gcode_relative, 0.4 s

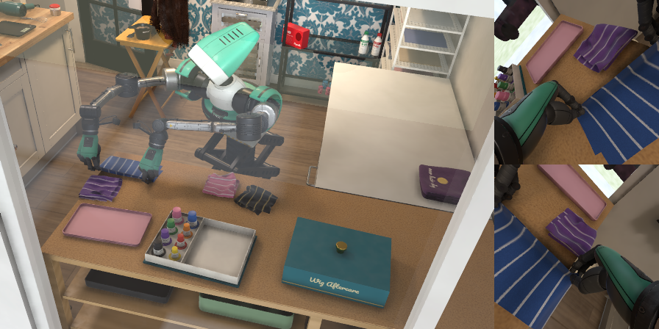R 713 -167 821, -16 -7 -99, 81 56 -17, 0, tips 17 43 122, 24 55 125, 5 51 123, -10 43 56, -22 42 51. L 624 37 821, -17 -7 -98, -96 -23 18, 0, tips 12 -47 124, 22 -44 123, 7 -60 125, -10 -43 56, -22 -42 51. Base. Camera 1626 1172 1993, -67 -45 -59, -60 80 7

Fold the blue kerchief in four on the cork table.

T1 G91 G1 X5.1 Y3.0 Z-1.3 A0.0 B0.0 C0.0 S21.1
T1 M100 (thumb) -2.1 -28.9 7.0
T1 M100 (index) 1.9 21.2 4.1
T1 M100 (middle) 0.6 19.3 4.1
T1 M100 (ring) 0.2 -2.3 5.8
T1 M100 (little) 0.2 -1.7 4.6
T2 G91 G1 X6.3 Y1.1 Z-1.3 A0.0 B0.0 C0.0 S18.1
T2 M100 (thumb) -0.8 34.5 9.1
T2 M100 (index) 3.5 -25.0 4.2
T2 M100 (middle) 0.7 -15.8 3.8
T2 M100 (ring) 0.2 2.6 9.7
T2 M100 (little) 0.3 1.2 5.3
